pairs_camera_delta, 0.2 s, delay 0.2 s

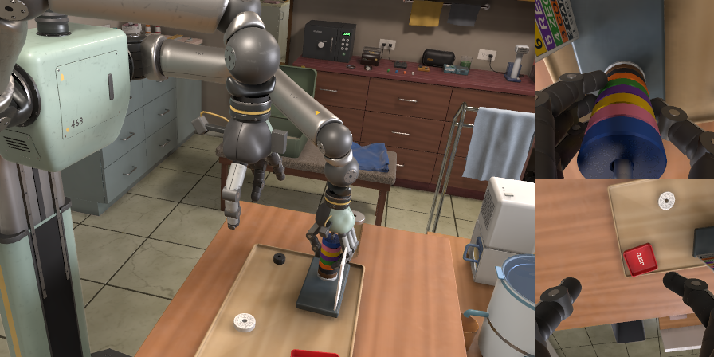R -35 40 765, -6 89 44, 35 -40 85, 73, tips 0 -49 145, 23 102 129, 0 42 146, -23 102 129. L 151 189 1171, -6 89 44, -87 -26 41, 41, tips 0 28 144, 23 -23 146, 0 -31 147, -23 -24 146. Base. Camera 760, 6 -90 -44

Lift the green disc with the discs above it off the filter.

R: position x=+0 y=+0 z=+0 grip=-3 thumb thumb_x=+0 thumb_y=+2 thumb_z=-1 index index_x=+0 index_y=+0 index_z=+0 middle middle_x=+0 middle_y=-2 middle_z=+0 ring ring_x=+0 ring_y=+0 ring_z=+0 | L: position x=+0 y=-3 z=-2 grip=-15 thumb thumb_x=+0 thumb_y=-9 thumb_z=-2 index index_x=+0 index_y=+3 index_z=-1 middle middle_x=+0 middle_y=+11 middle_z=-2 ring ring_x=+0 ring_y=+2 ring_z=-1 | base forward=+0 left=+0 turn_left=+0.0
